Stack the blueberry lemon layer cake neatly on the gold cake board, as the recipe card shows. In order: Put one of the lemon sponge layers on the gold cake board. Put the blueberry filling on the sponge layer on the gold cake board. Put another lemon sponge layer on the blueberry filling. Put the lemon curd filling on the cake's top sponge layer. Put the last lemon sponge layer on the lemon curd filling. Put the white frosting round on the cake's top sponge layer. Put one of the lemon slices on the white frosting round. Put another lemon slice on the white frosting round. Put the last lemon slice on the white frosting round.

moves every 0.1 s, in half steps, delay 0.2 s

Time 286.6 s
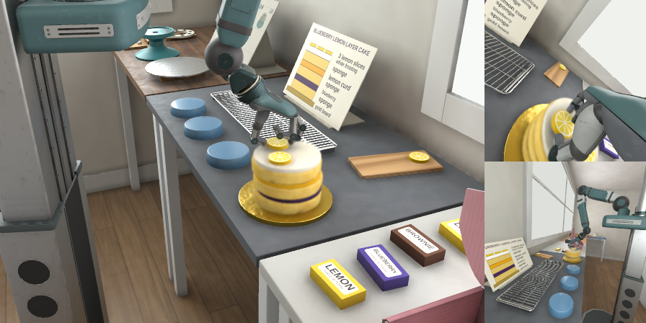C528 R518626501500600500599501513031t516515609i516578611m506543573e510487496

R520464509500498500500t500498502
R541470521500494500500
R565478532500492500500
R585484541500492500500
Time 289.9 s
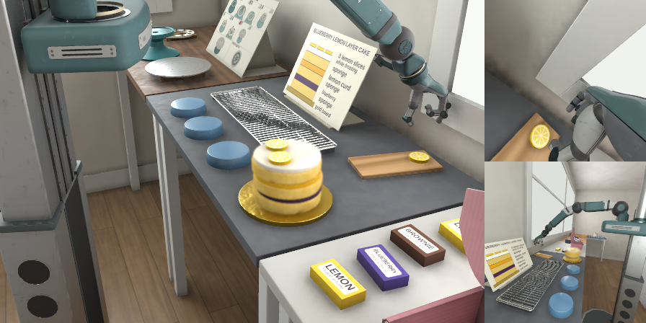C528 R610630539500600500596500527040t515509616i515584616m506543574e514527509

R500534500e500534500
R500532500e500532500
R500530500e500530500
R500526500e498528498
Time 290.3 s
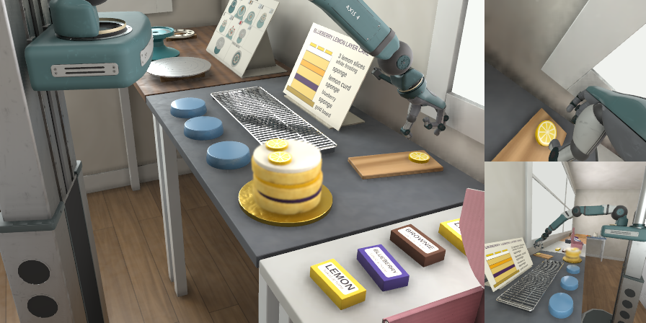C528 R610638539500600500596500527040t515509616i515584616m506543574e514534509

R500516500e498516498
Re498506498
Re498500498
Re498500498
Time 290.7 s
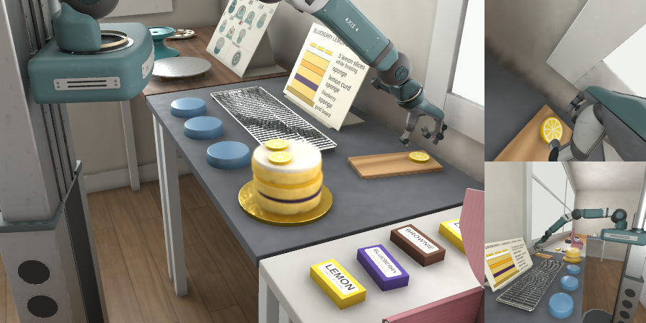C528 R610643539500600500596500527040t515509616i515584616m506543574e514540509

Re498500498
hold
hold
R496514498
